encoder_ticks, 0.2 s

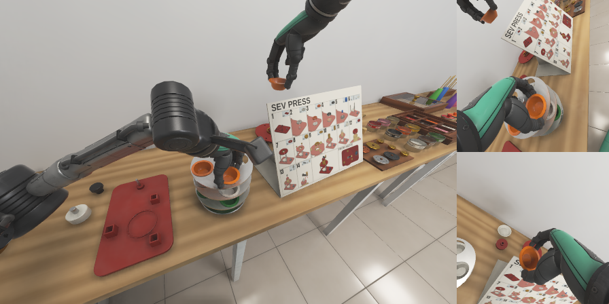R joints 122 42 -84 89 88 -80 33, 570 -134 330, 2 0 -100, 96 28 2, 54, tips 16 11 124, 24 80 125, 6 80 126, -10 41 62, -21 39 56. L joints 75 33 -58 131 54 -96 54, 401 0 158, 1 0 -100, -88 47 -1, 54, tips 15 -11 124, 23 -81 125, 7 -80 126, -10 -41 62, -21 -39 56. Torso joints 235. Base. Head 0 32. Camera 149 0 436, 77 0 -64, 0 -100 0
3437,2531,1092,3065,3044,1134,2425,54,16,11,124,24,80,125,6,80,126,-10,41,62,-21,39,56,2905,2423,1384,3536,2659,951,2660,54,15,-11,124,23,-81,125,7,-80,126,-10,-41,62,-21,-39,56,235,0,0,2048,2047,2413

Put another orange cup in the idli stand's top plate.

3437,2531,1092,3065,3044,1134,2425,40,15,14,124,24,79,125,6,80,125,-10,41,62,-21,39,57,2906,2422,1384,3536,2659,951,2661,57,15,-10,124,23,-83,125,7,-83,126,-10,-41,61,-21,-39,57,235,0,0,2048,2048,2413
